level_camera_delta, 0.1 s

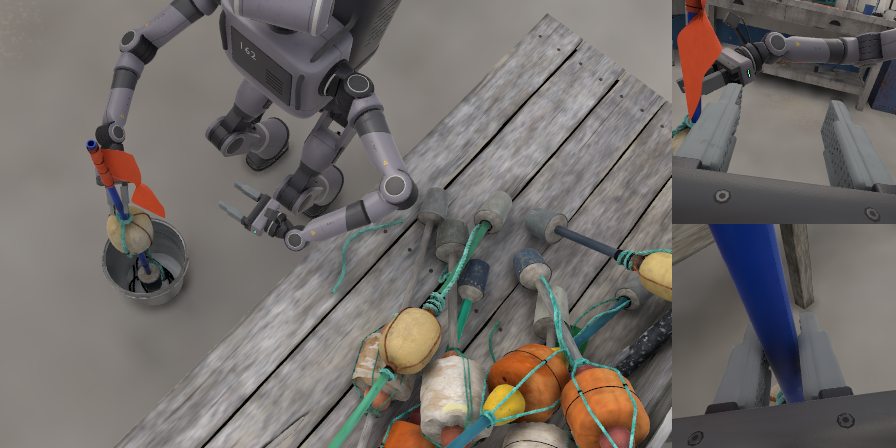R -402 1720 752, 17 35 -92, -98 0 -18, 25. L -96 1601 754, -85 -3 52, 52 0 85, 60. Camera 2450, 10 91 39, 99 -11 0

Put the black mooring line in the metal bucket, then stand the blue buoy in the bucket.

R500495501499500500476 L501499501500500500500
